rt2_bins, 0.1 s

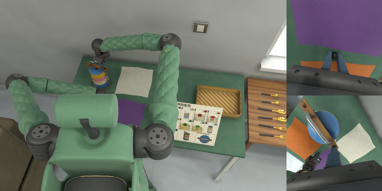R 782 123 251, 0 0 -100, 79 -61 0, 0. L 562 134 16, 0 -1 -100, -96 30 0, 17. Base. Camera -306 -233 1672, 51 5 -86, 2 -100 -5

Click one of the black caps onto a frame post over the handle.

0 128 128 130 128 128 128 255 128 128 128 128 128 128 255 128 128 128
